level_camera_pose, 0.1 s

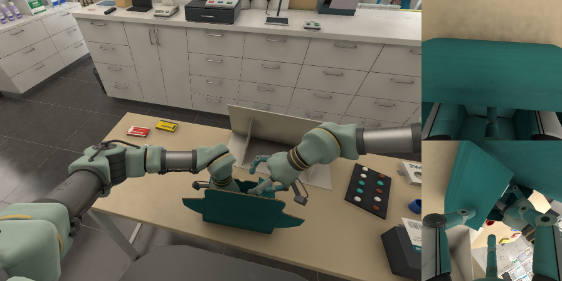R 142 539 342, -49 87 10, -85 -50 17, 66, tips 0 -41 144, 36 21 143, -35 21 143. L 57 669 335, 16 98 -8, -36 13 92, 0, tips 0 8 128, 6 -4 129, -7 -4 130. Base. Camera 669, 0 71 70, 100 0 0
R535635336451587510415450517066t500500500i500500500m500500500 L514667334516598492464513592000t500500500i500500500m500500500 B500500500

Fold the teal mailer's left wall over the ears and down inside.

R539634335448585511417447517066 L514669333516598491464514592000t500500502i498502500m502501499
